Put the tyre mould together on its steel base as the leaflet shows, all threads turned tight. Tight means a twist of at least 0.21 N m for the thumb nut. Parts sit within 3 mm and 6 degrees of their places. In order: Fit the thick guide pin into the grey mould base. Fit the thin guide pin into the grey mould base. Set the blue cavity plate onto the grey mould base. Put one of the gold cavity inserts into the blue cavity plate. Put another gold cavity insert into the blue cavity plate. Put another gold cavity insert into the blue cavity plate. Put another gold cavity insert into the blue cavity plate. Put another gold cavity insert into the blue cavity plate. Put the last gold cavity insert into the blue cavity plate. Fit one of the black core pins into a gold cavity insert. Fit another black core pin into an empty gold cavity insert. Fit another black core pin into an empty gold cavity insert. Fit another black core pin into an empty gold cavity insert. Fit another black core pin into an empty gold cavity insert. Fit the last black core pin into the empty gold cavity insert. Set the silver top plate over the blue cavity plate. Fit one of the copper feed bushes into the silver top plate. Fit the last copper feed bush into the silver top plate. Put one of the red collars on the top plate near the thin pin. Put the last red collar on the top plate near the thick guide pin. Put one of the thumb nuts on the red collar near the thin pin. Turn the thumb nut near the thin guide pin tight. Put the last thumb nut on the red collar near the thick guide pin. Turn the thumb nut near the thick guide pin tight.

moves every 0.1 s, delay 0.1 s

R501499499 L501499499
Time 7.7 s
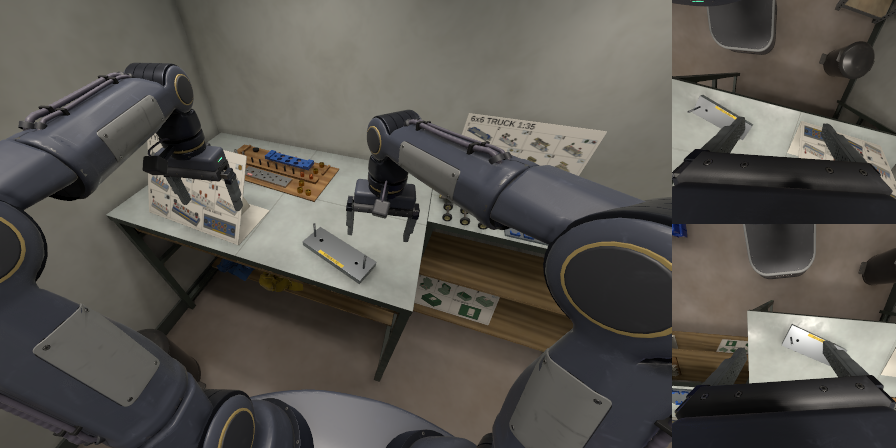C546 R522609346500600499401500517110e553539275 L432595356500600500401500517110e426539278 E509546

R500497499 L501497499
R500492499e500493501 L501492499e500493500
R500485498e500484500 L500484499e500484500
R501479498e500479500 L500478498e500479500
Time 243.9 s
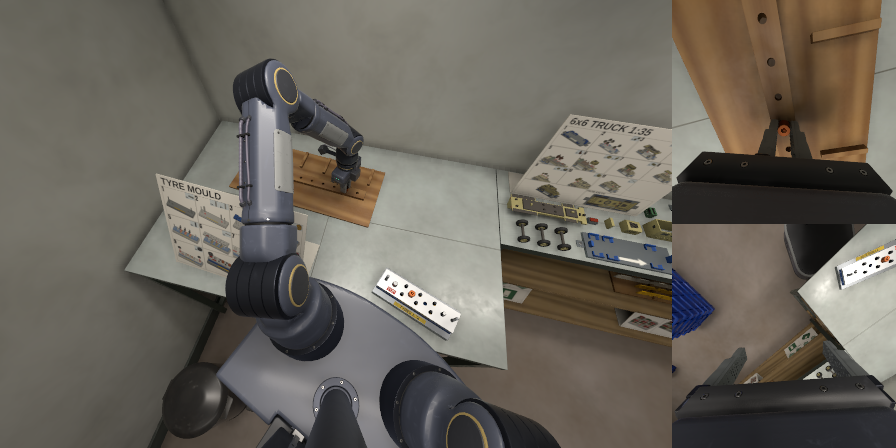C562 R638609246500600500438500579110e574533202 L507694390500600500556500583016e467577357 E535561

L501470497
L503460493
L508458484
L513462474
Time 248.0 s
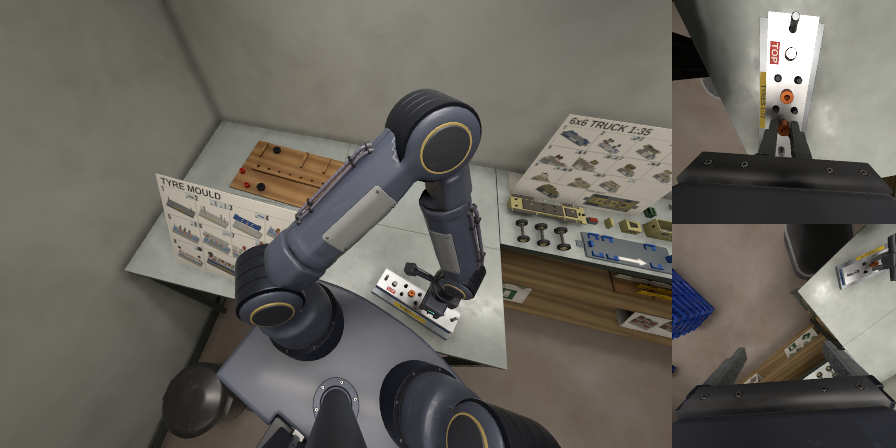C562 R638609246500600500438500579110e574533203 L560685288500600500556500583016e527560313 E535561

L499503500
L499504500
L499504500
L499503500
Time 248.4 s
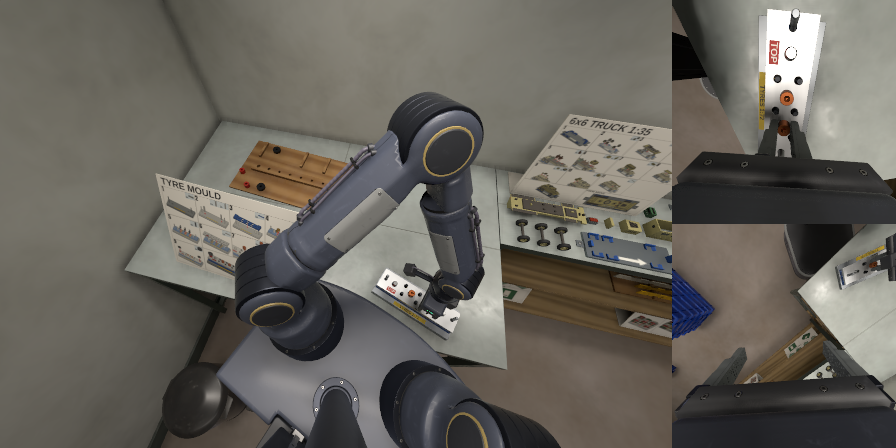C562 R638609246500600500438500579110e574533203 L560686288500600500556500583016e528561312 E535561

hold
hold
L499500500500500500513
hold
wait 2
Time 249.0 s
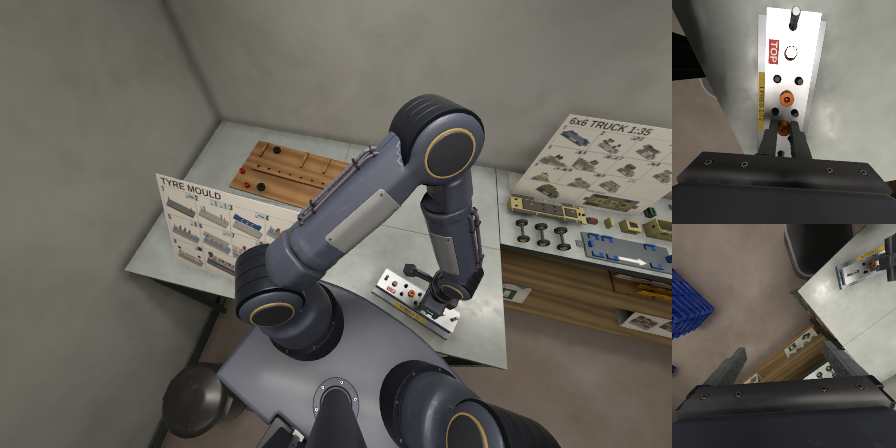C562 R638609246500600500438500579110e574533203 L560687288500600500556500583016e528561312 E535561

hold
hold
L498496499
L498489499
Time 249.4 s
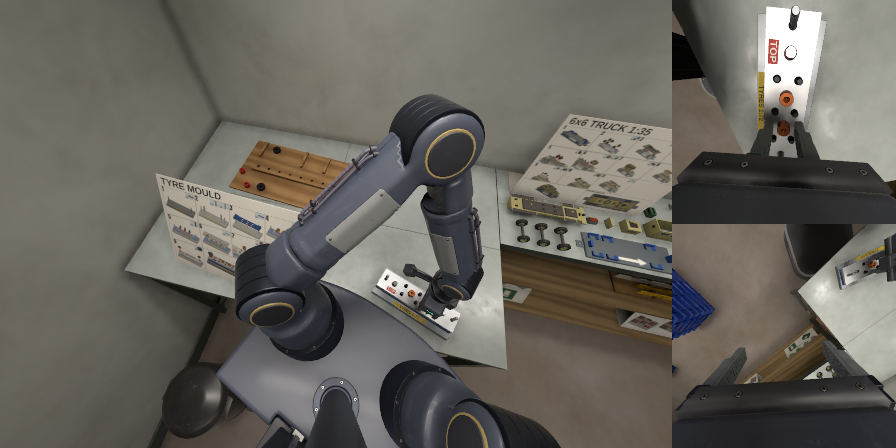C562 R638609246500600500438500579110e574533203 L560687288500600500556500583029e528561312 E535561

L497480502
L492472508
L484471517
L474478529
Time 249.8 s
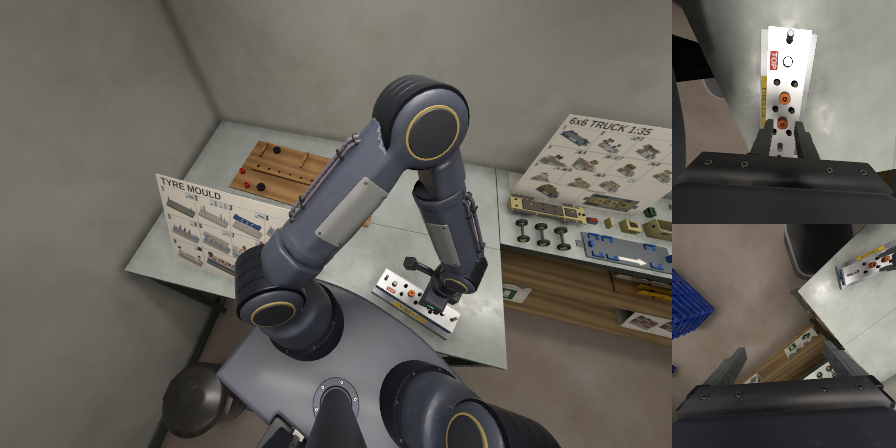C562 R637609246500600500438500579110e574533203 L558678291500600500556500583029e522556315 E535561

L467488537500499500500
L463495542e462492525
L463498541
L462499542
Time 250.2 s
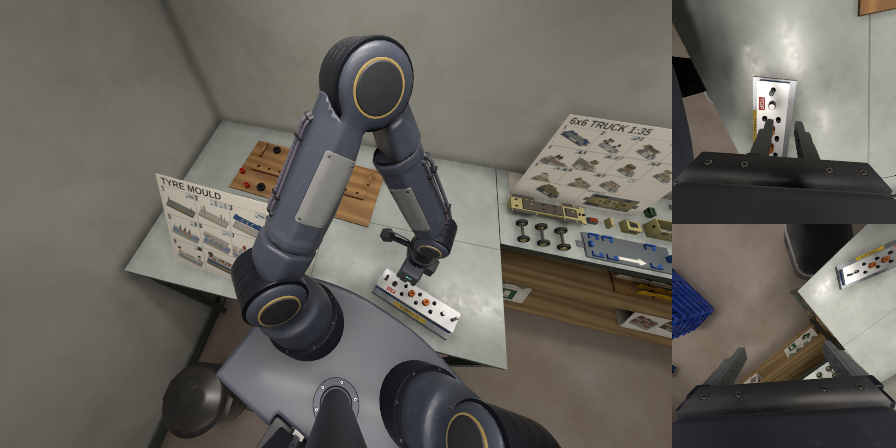C562 R638609246500600500438500579110e574533203 L544673307500600500556500583029e506550324 E535561

L462500541500499500500
L462500539
L461500539
L460499540501499501500
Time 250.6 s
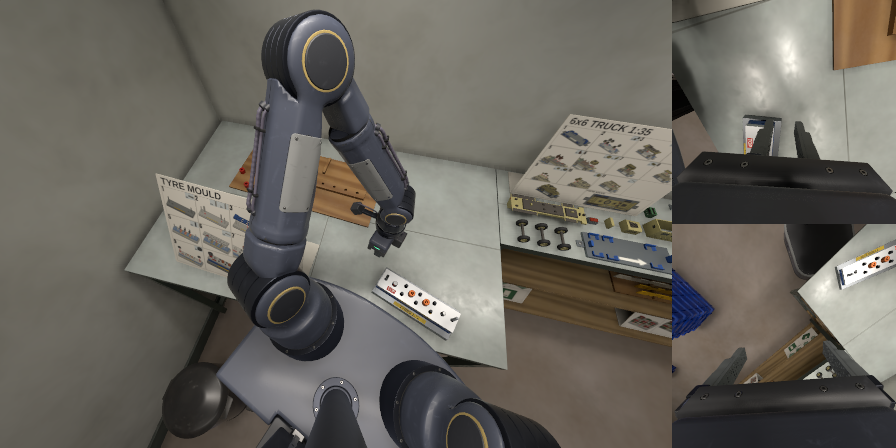C562 R638609246500600500438500579110e574533203 L528673325501600500555500584029e489548332 E535561

L459499539
L459500538500499500500
L460500536
L458499536
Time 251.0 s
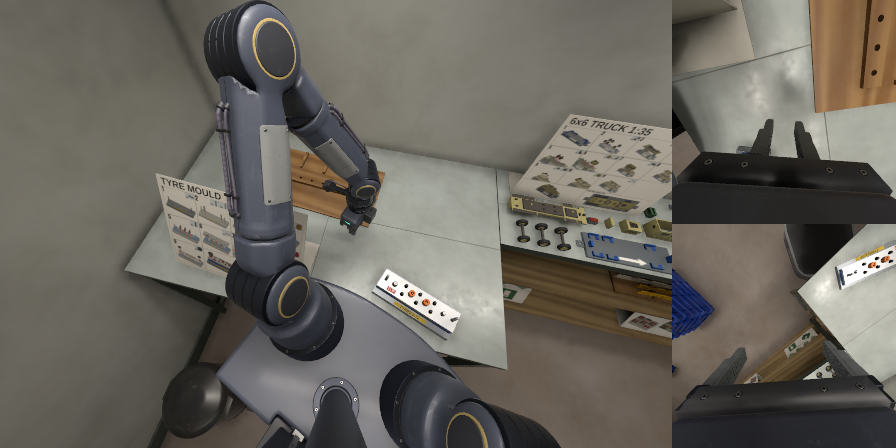C562 R638609246500600500438500579110e574533203 L511673342500600500554500584029e472548335 E535561

L458499535
L456500534500499500500
L455499533
L456499531
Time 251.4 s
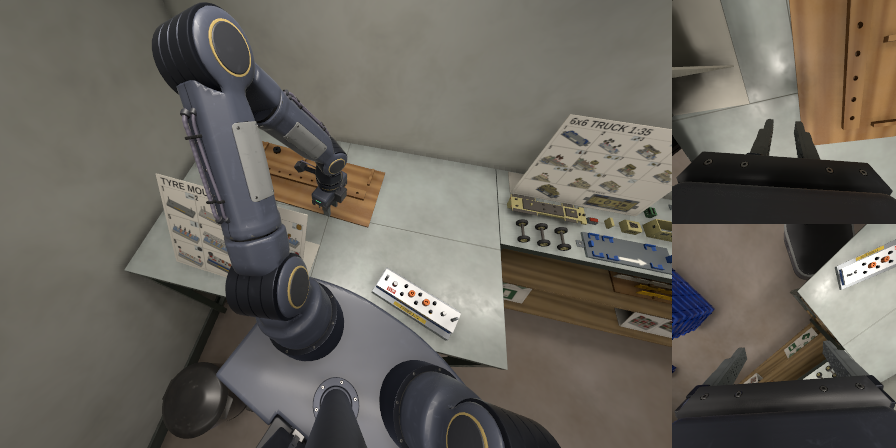C562 R638609246500600500438500579110e575533203 L492673357501600499553500585029e457549335 E535561

L454499530501499501500
L453500528
L452500527
L452499525500499500500
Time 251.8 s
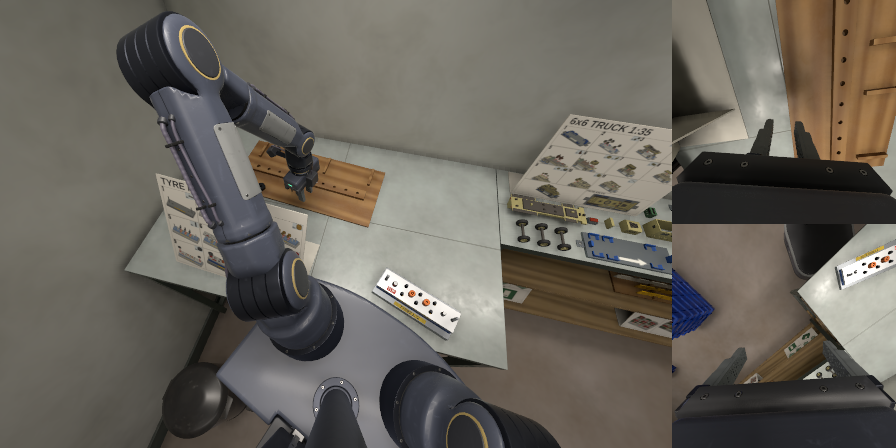C562 R638609246500600500438500579110e575533203 L472673371500600500552500586029e447550333 E535561

L452499523
L450500523
L450500523
L449499522
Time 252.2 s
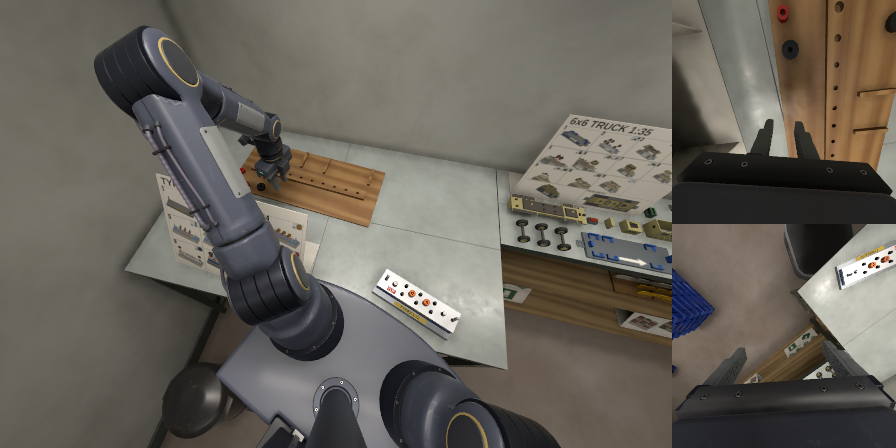C562 R638609246500600500438500579110e575533203 L451673381500600500551500586029e438554333 E535561

L449499522501499500500
L449500522
L452504521
L456510520
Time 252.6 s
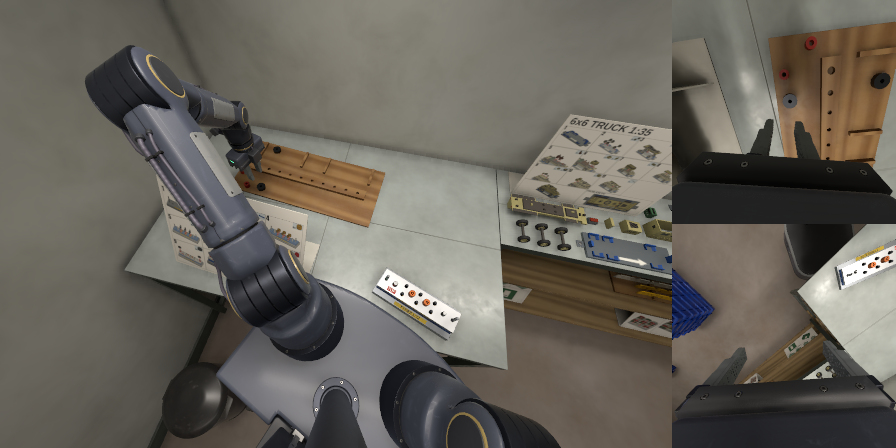C562 R638609246500600500438500579110e575533203 L429673391500600500550500586029e430560334 E535561

L466514515e483525508
L480515508
L492512502
L499506500
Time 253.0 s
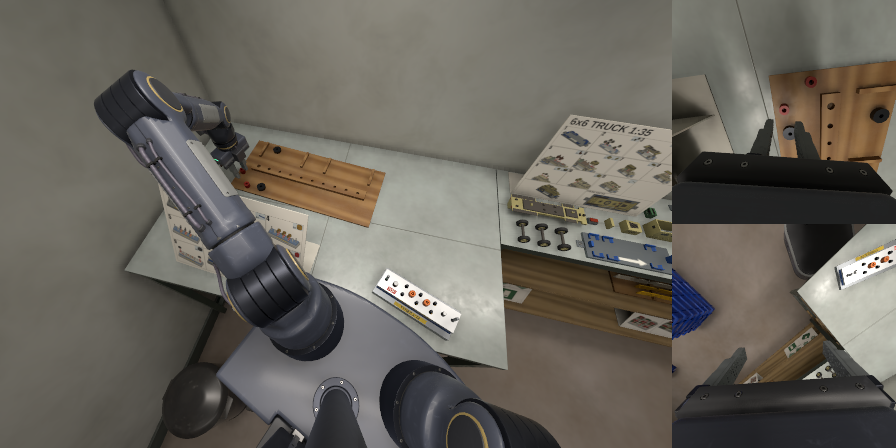C562 R638609246500600500438500579110e575533202 L417680397500600500550500586029e423570337 E535561

hold
hold
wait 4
L501498499
hold
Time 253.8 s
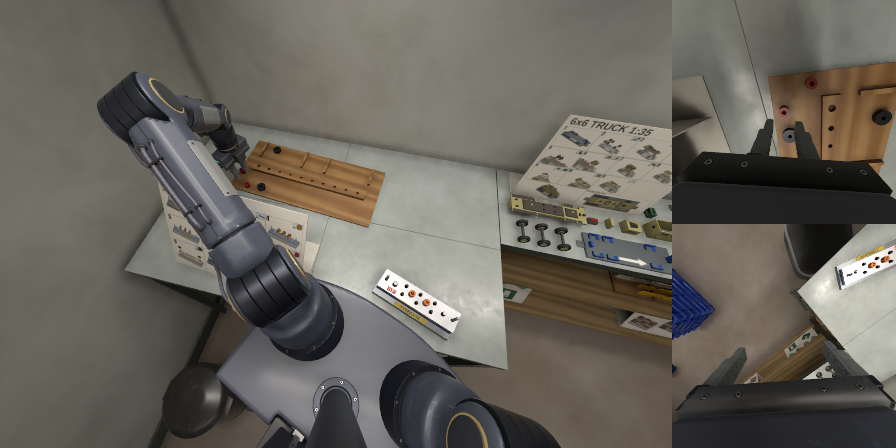C562 R638609246500600500438500579110e575533203 L417681397500600500550500586029e423571337 E535561

hold
hold
L500504499
L499511499
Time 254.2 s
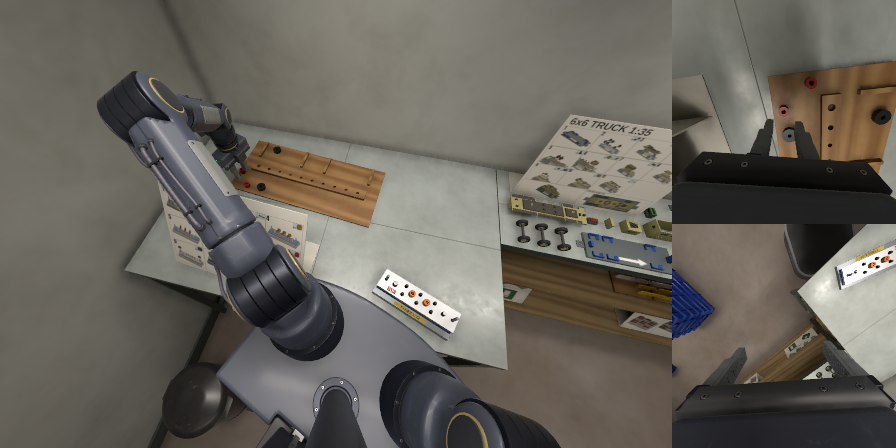C562 R638609246500600500438500579110e575533203 L417681397500600500550500586029e423571337 E535561

L499521499
L499527499
L500527499
L500522499
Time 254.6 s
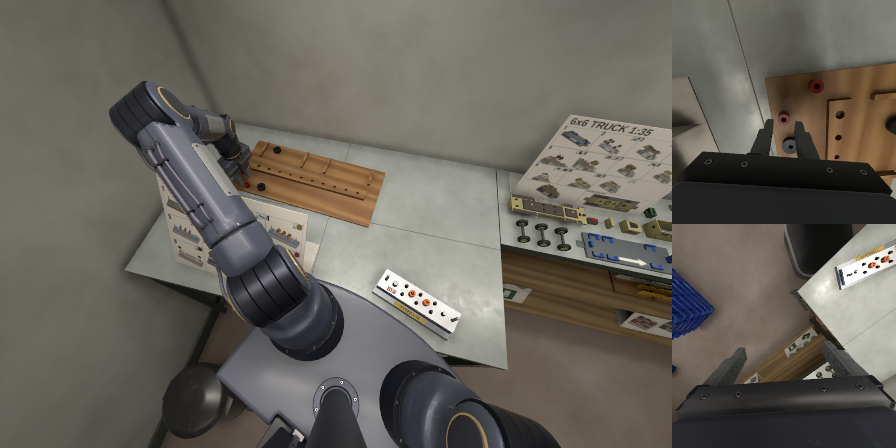C562 R638609246500600500438500579110e575533202 L417691397500600500550500586029e422577340 E535561

L500515499500500500500
L500509498
hold
L500500499
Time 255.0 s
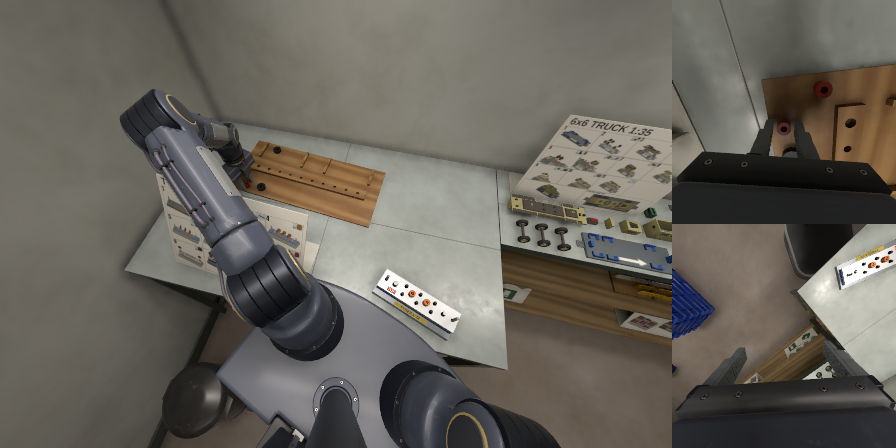C562 R638609246500600500438500579110e575533202 L417697397500600500550500586029e422582343 E535561

hold
hold
L500499499500500500470
hold
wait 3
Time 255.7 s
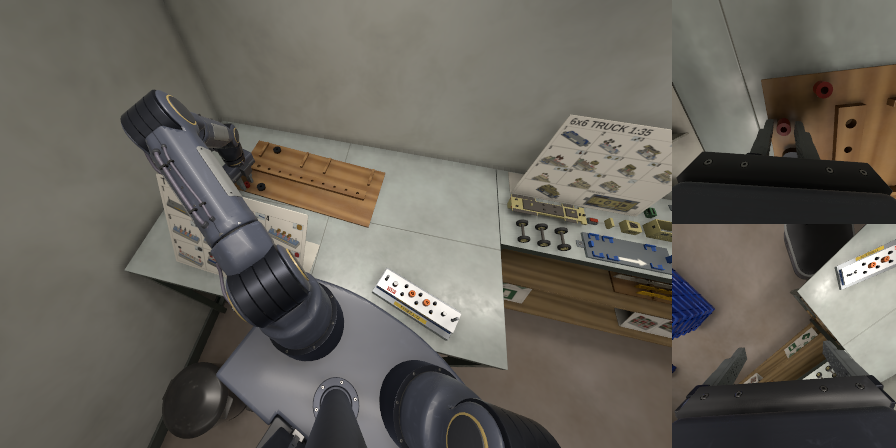C562 R638609246500600500438500579110e575533202 L417697397500600500550500586023e422582343 E535561

hold
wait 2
L500491499
L501481498
L504468497
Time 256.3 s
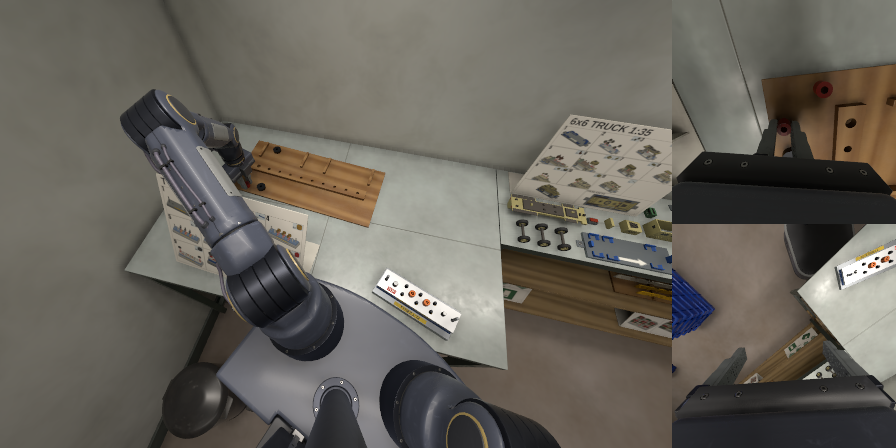C562 R638609246500600500438500579110e575533202 L417696397500600500550500586019e422581342 E535561

L508457495
L519455490
L530461484
L540474480
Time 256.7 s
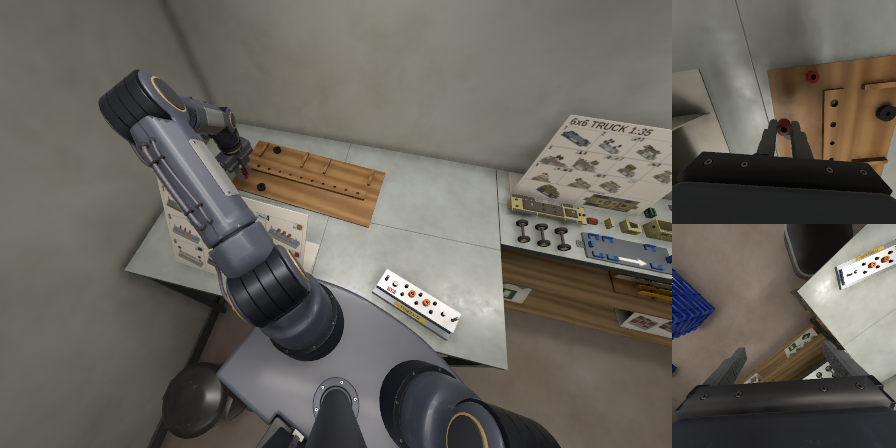C562 R638609246500600500438500579110e575533203 L421680395500600500550500586019e425569337 E535561

L545488477
L550496476
L551498475
L549499475
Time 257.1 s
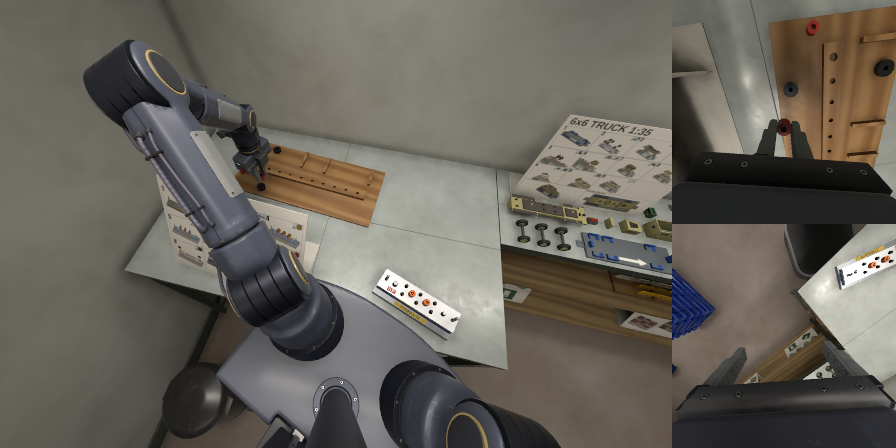C562 R638609246500600500438500579110e575533203 L440673386500600500550500586019e433557333 E535561

L548499475
L550500474
L549499474
L548499474
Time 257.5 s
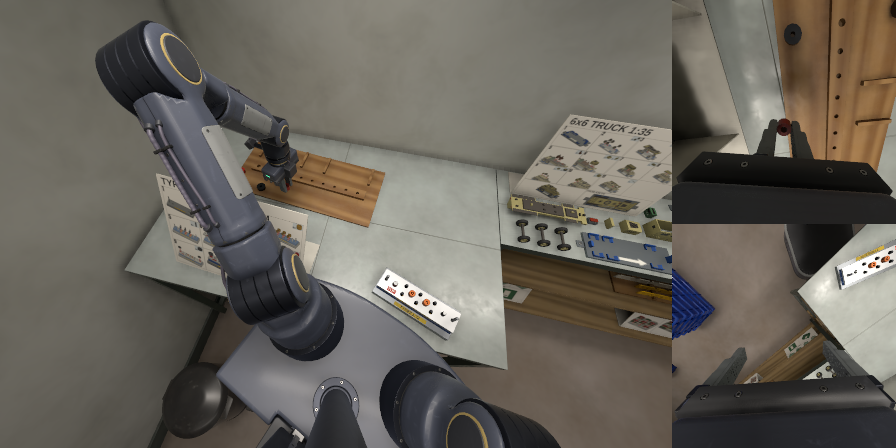C562 R638609246500600500438500579110e575533203 L462673375500600500550500586019e441552332 E535561

L548499473
L547500471
L547500470
L546499470
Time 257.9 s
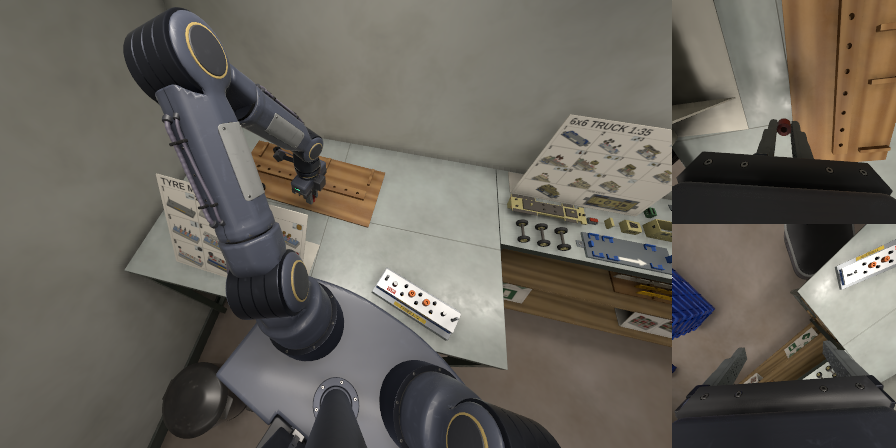C562 R638609246500600500438500579110e575533203 L483673364500600500550500586019e451549333 E535561

L546499469
L545499469
L544500468
L543500466e533502503
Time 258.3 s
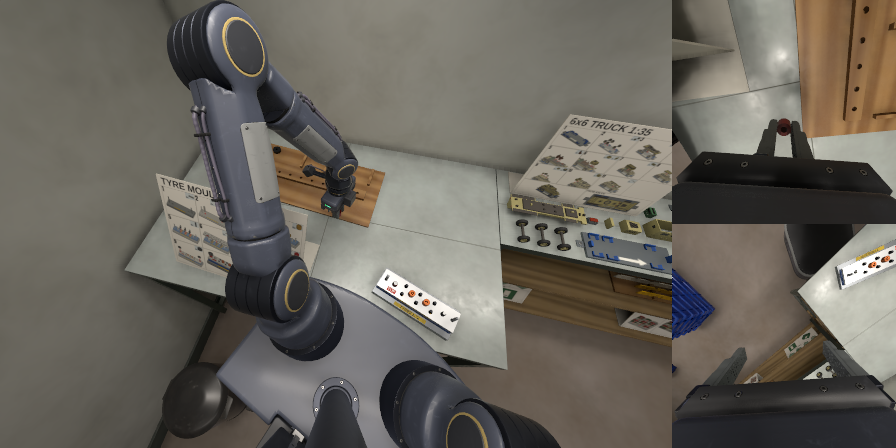C562 R638609246500600500438500579110e575533202 L503673350500600500550500586019e464548335 E535561

L543500465e534502501
L543499464e537502498
L541499464e538502495
L541499462e540503492
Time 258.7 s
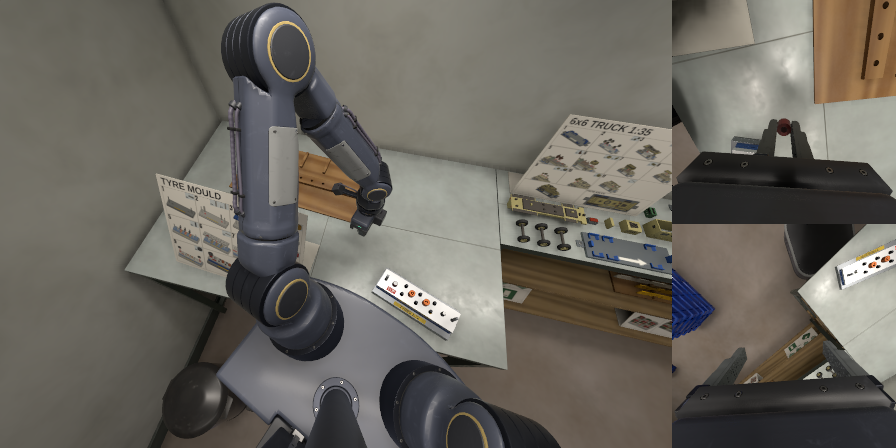C562 R638609246500600500438500579110e574533202 L522673336500600500550500586019e479548335 E535561

L539500463e538503490
L538500461e538504487
L537499459e538505485
L537499459e537506483
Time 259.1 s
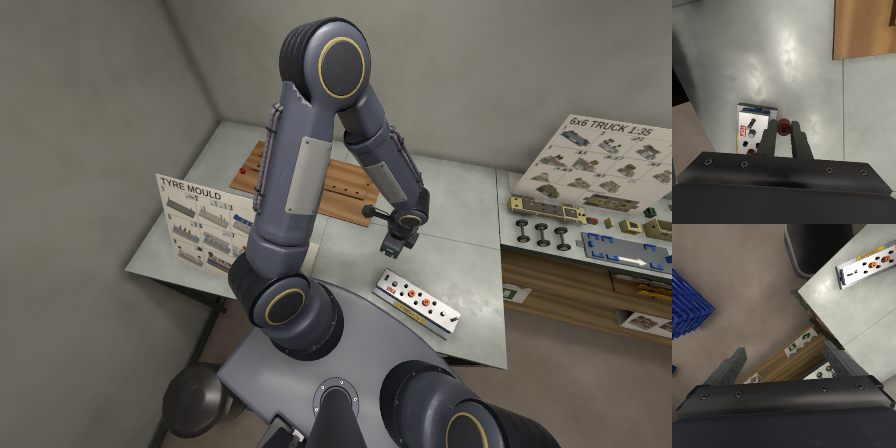C562 R638609246500600500438500579110e574533203 L539673319500600500550500586019e496550330 E535561

L536499460e535507481
L536499459e534508479
L536499459e533510478
L536500458e533511477
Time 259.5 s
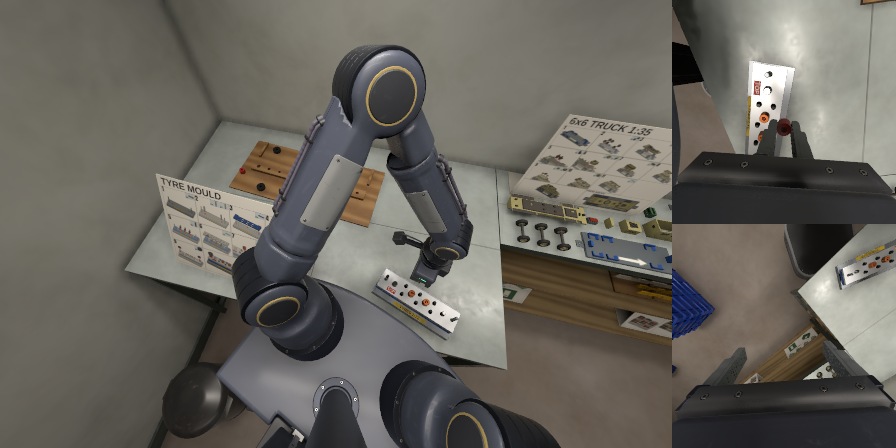C562 R638609246500600500438500579110e574533203 L555673301500600500550500587019e512552322 E535561

L535500459e531513477
L533502463e528514477
L529505467e526515478
L521507476e521514484
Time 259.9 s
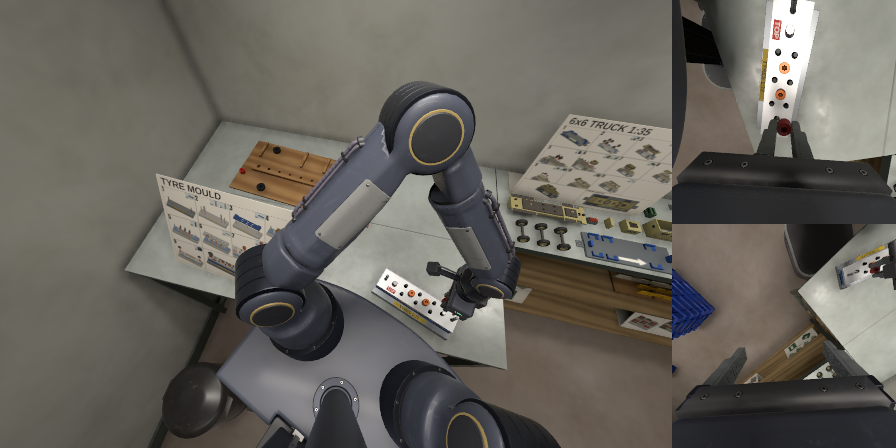C562 R637609246500600500438500579110e574533203 L571673284500600500550500587019e525557312 E535561

L511509487e513511491
L503506495e506506496
Le502502499
L499499500
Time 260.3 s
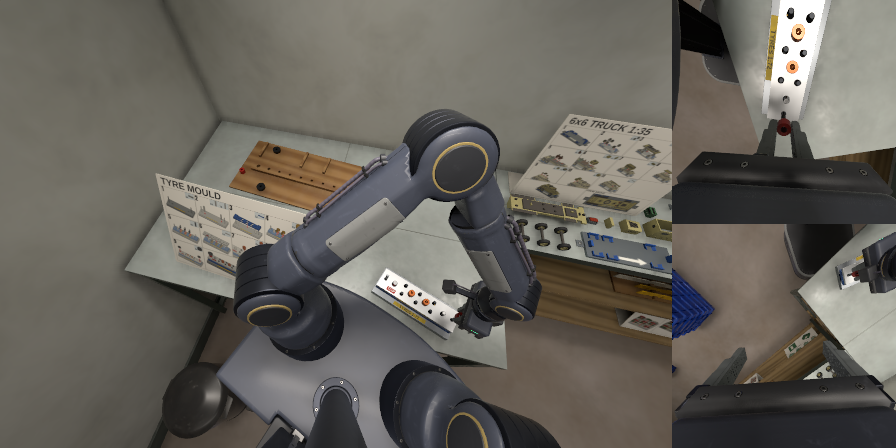C562 R637609247500600500438500579110e574533203 L577677277500600500550501586019e531562307 E535561

hold
L499499500501500500500
hold
hold
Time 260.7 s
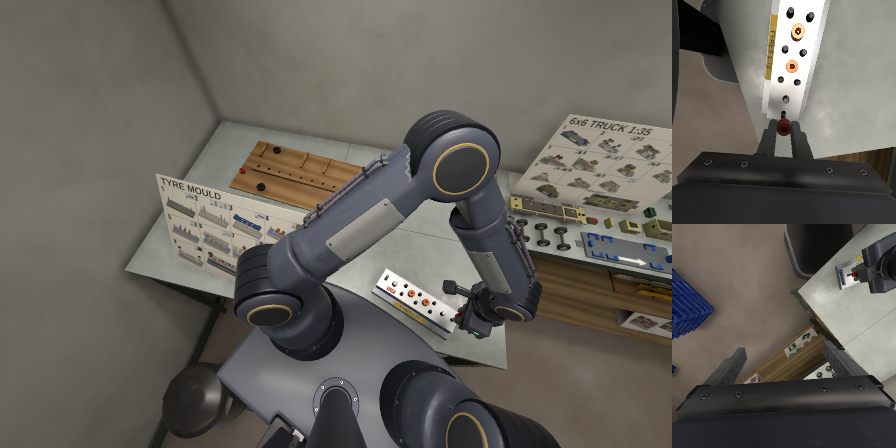C562 R637609247500600500438500579110e574533203 L578677277500600500550500586019e532562306 E535561

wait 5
L498500500
L497500500
hold
hold
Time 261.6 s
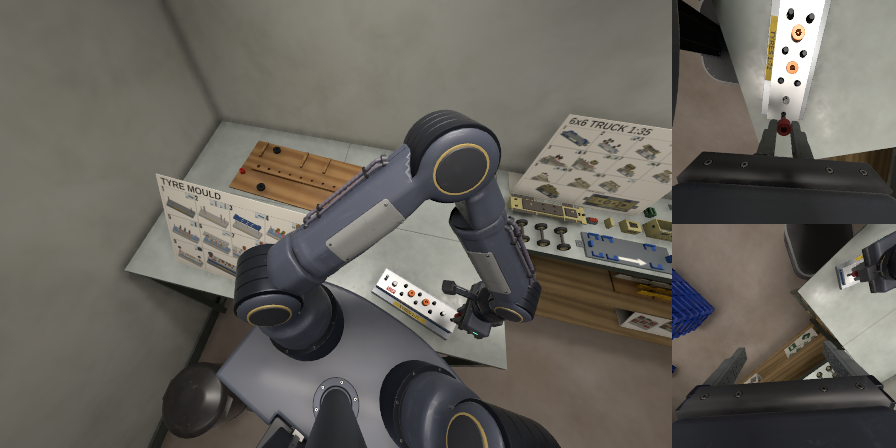C562 R637609247500600500438500579110e574533203 L577677277500600500550500586019e532562306 E535561

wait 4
L499500500
L499501499
L499502499
L499503499
L499503500
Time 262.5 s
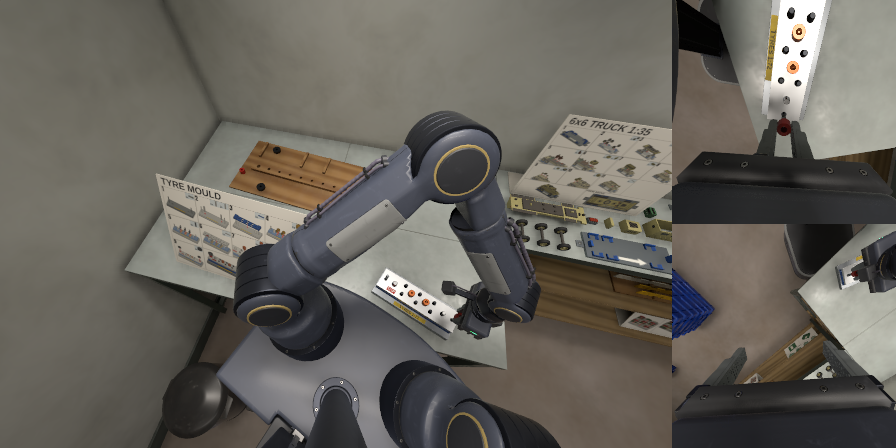C562 R637609247500600500438500579110e574533203 L577678277500600500550500586019e532562306 E535561

hold
L498501500
L498501500
L499502500
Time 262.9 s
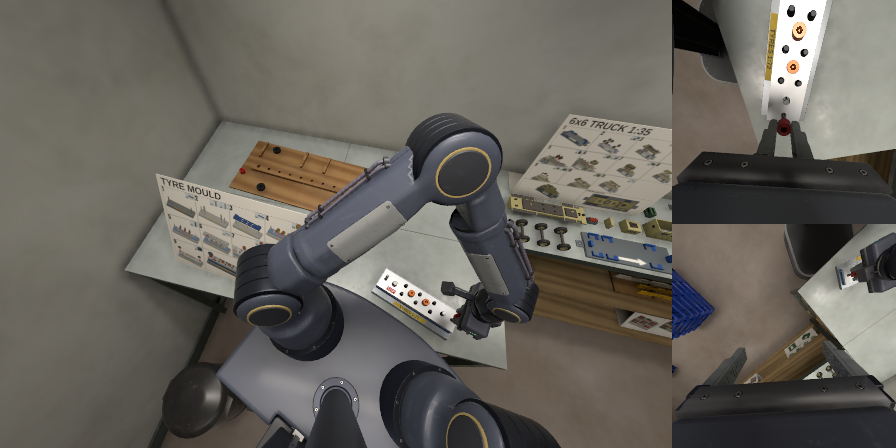C562 R637609247500600500438500579110e574533203 L577679277500600500550500587019e532563306 E535561

L499504500
L499505500
L499504499
L499504499
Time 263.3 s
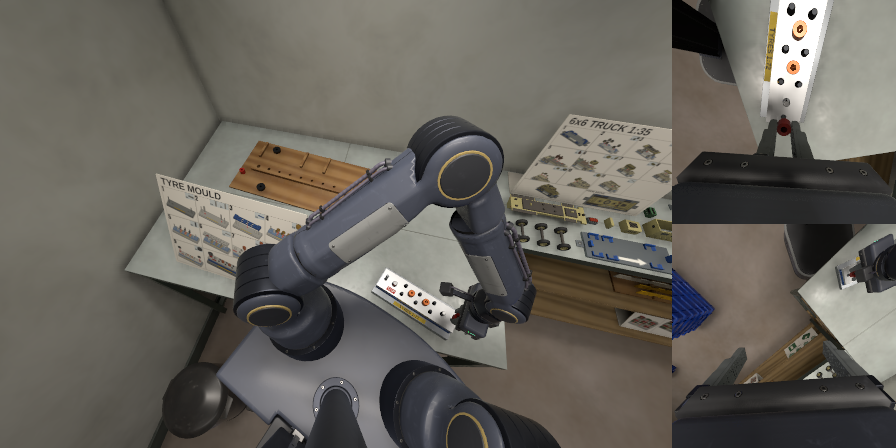C562 R637609247500600500438500579110e574533203 L577681277500600500550500586019e533564306 E535561

L498505500
L498505500
L499505500
L499504500
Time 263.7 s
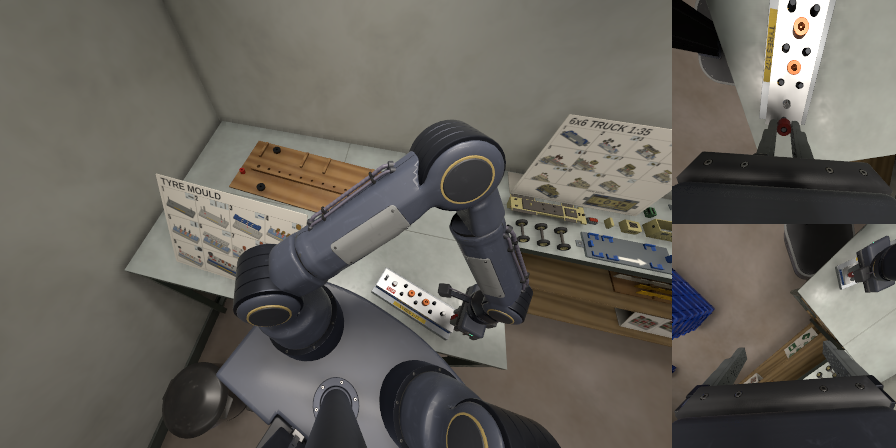C562 R637609247500600500438500579110e574533203 L577683277500600500550500586019e534565305 E535561

L499504500
L499505499
L499505499
L499505500
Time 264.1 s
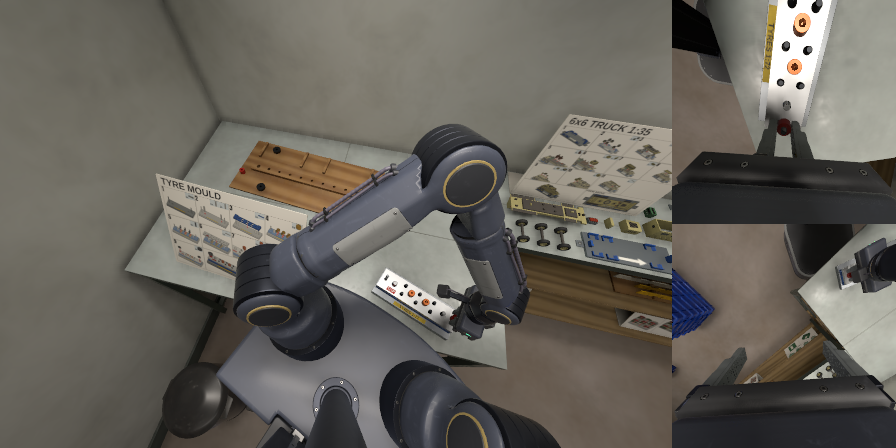C562 R637609247500600500438500579110e574533203 L577685277500600500550500586019e536566305 E535561

L498505500
L498503500
L499501500
hold
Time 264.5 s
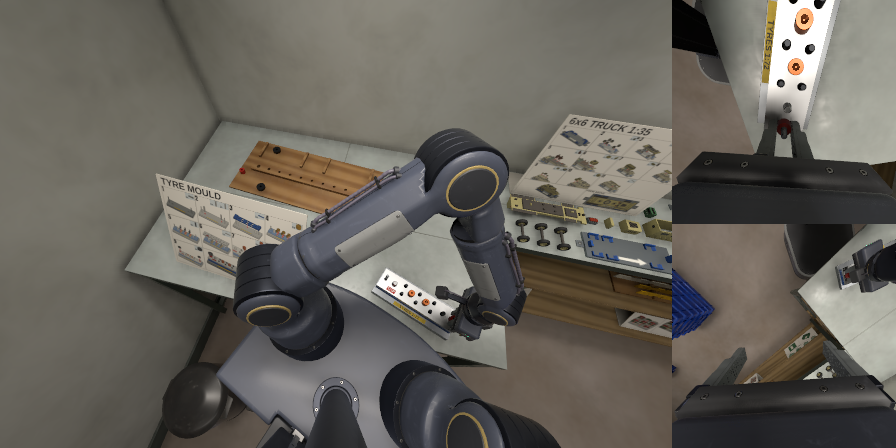C562 R637609247500600500438500579110e574533203 L577687277500600500550500586019e537567304 E535561

hold
L499500500500500500510
hold
hold
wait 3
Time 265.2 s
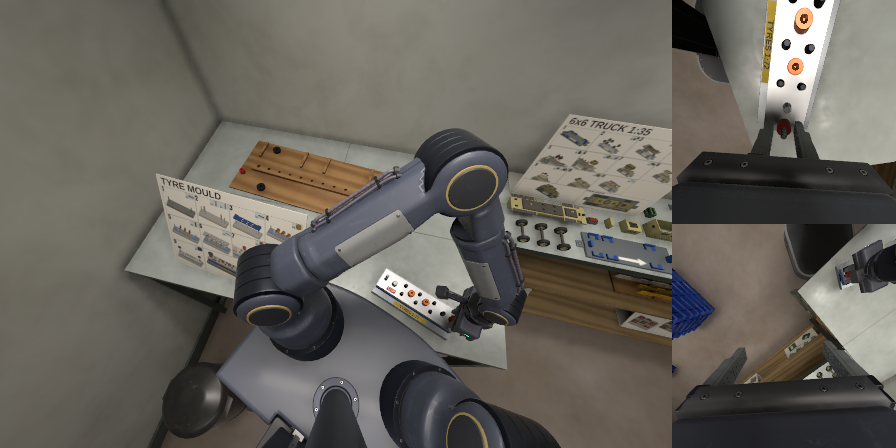C562 R637609247500600500438500579110e574533203 L577687277500600500550500586029e537568305 E535561

L499496500
L498488500
L496478502
L493470505
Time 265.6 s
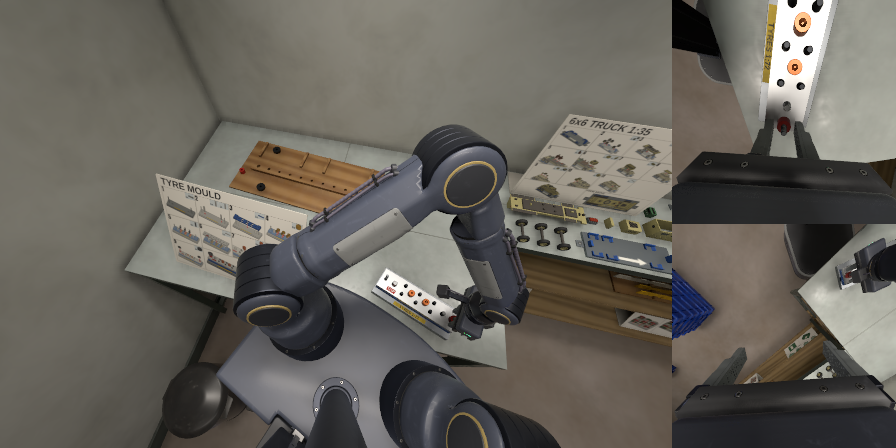C562 R637609247500600500438500579110e574533203 L577684277500600500550500586029e535566305 E535561

L485471513
L473481524
L465490534
L461496538e469487527
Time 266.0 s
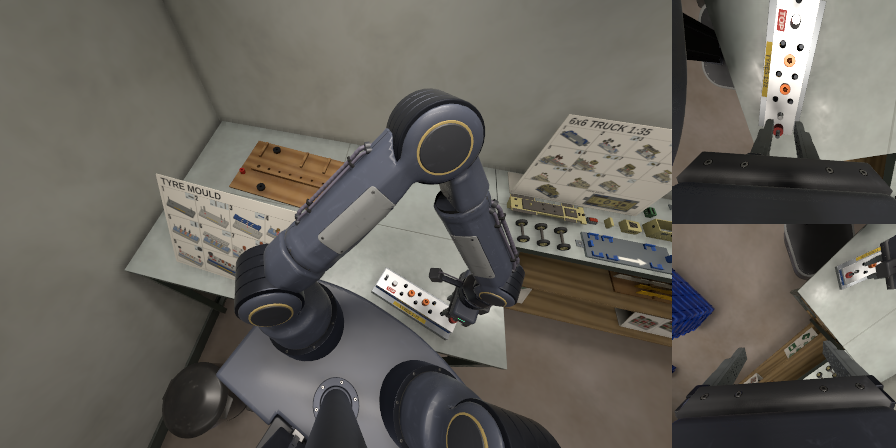C562 R637609247500600500438500579110e574533203 L569674285500600500550500586029e526557310 E535561

L459498539
L460499537
L460500537
L458500539
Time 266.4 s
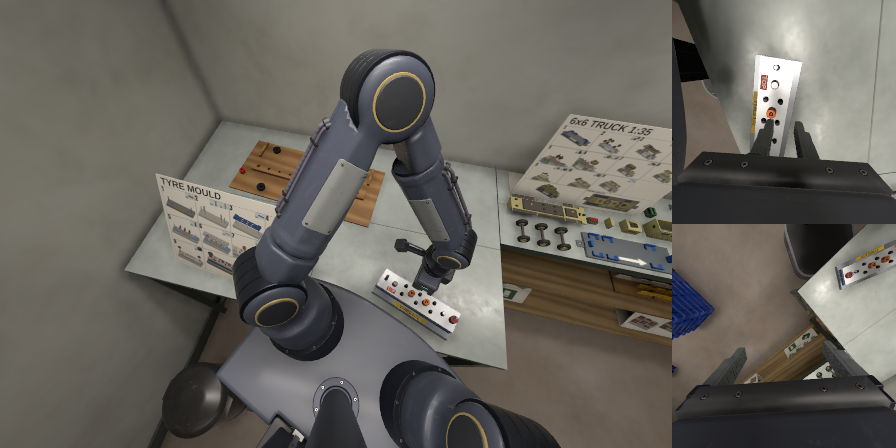C562 R638609246500600500438500578110e574533203 L552673301500600500550500586029e512552321 E535561

L459500538
L459500537
L459499537
L458499538
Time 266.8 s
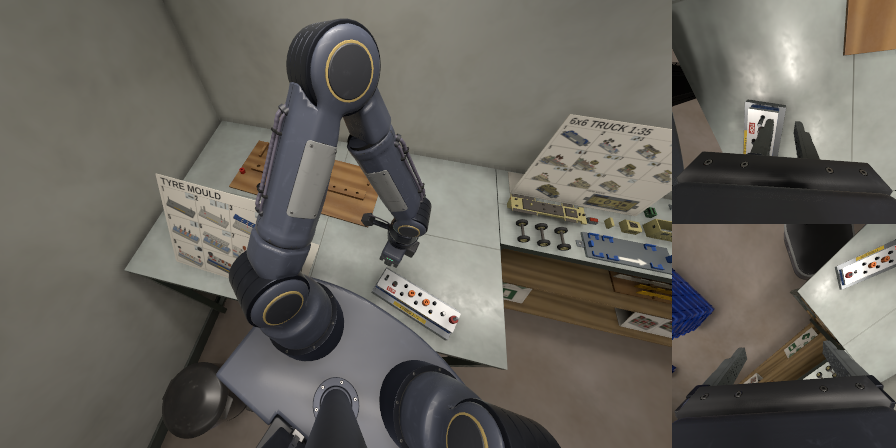C562 R638609246500600500438500579110e574533203 L535673318500600500550500586029e497548328 E535561

L458500538
L458500536
L459499536500500500500
L457499536
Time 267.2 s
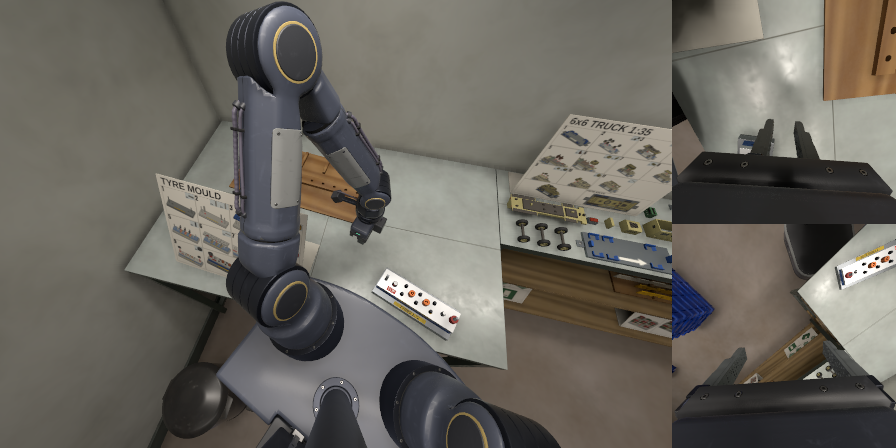C562 R638609246500600500438500579110e574533203 L517673334500600500550500586029e479547333 E535561

L457500535
L457500535
L458500534
L457499534
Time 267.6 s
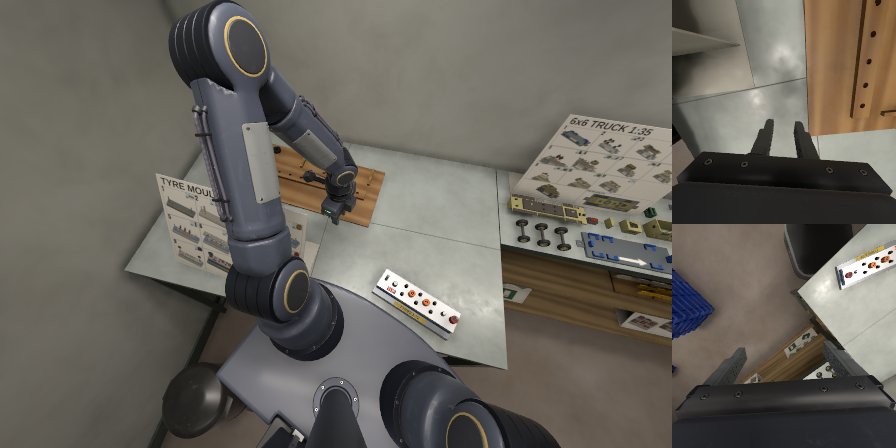C562 R638609246500600500438500579110e575533203 L498673350500600500550500587029e463547334 E535561

L457499533
L456499534
L455500533
L456500532500500500500
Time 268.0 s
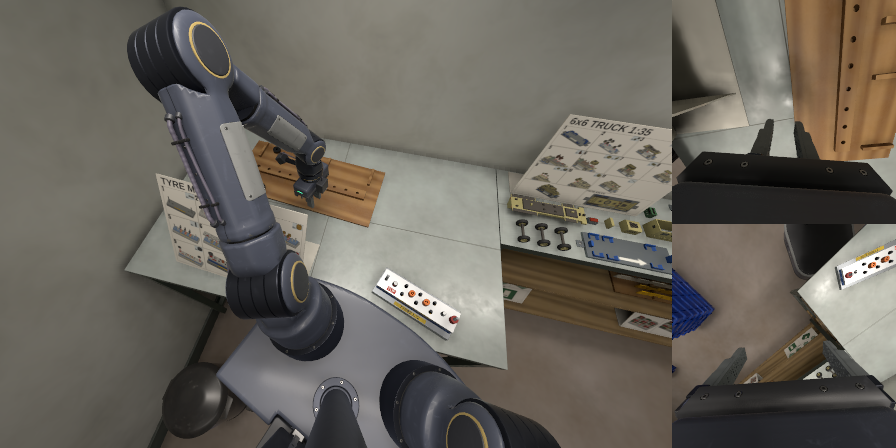C562 R638609246500600500438500579110e575533203 L480673365500600500550500587029e451549333 E535561

L454500532
L455500531
L455499531
L455499530
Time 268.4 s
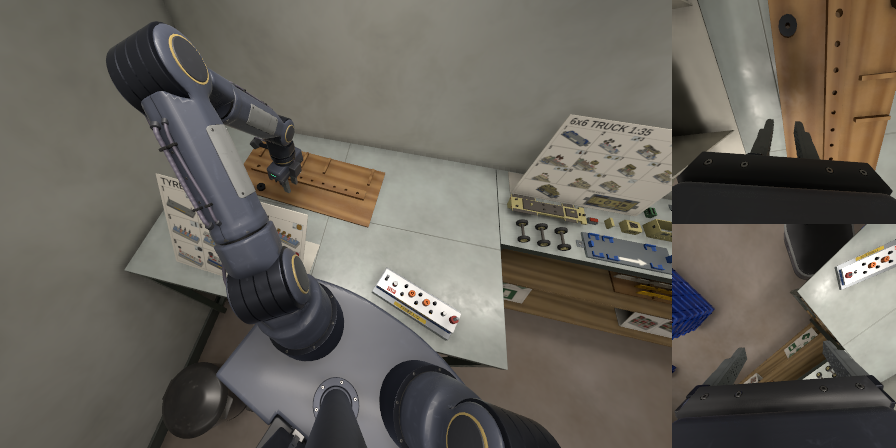C562 R638609246500600500438500579110e575533203 L460674379500600499550500587029e441553334 E535561

L454500529
L454499530
L454499530
L455500529
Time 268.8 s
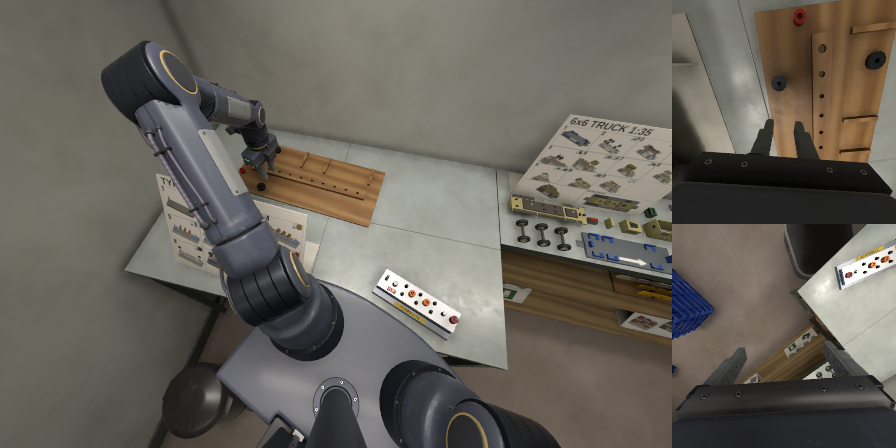C562 R638609246500600500438500579110e575533203 L440673393501600499550500587029e434560336 E535561

L454500530e482526509
L454500530
L455504529
L460510526
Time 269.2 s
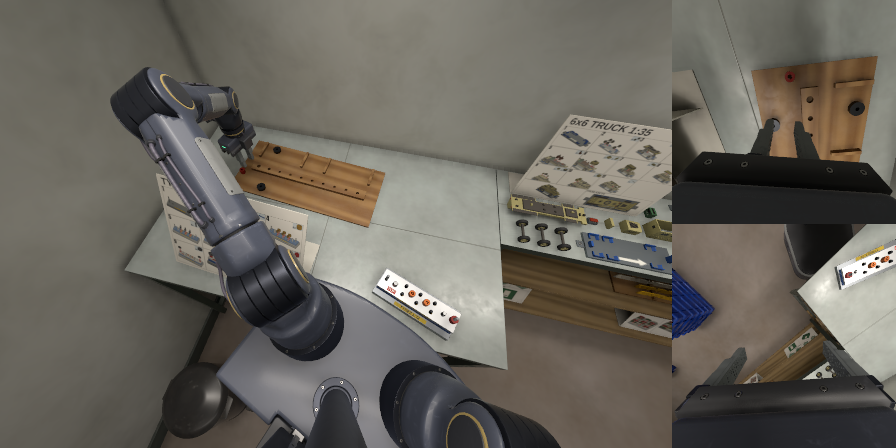C562 R638609246500600500438500579110e575533203 L420674406501600499550500587029e427571340 E535561

L469515519
L484515510
L494511504
hold
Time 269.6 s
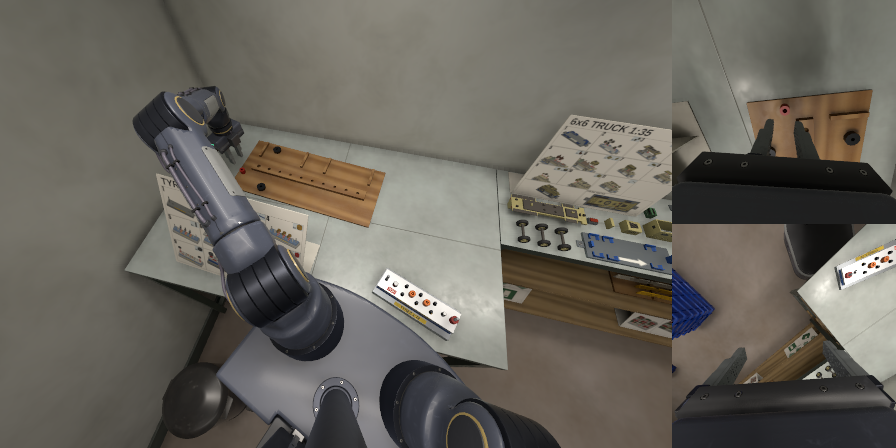C562 R638609246500600500438500579110e575533202 L410681413501600499550500587029e424585345 E535561

hold
hold
hold
hold
L502499499
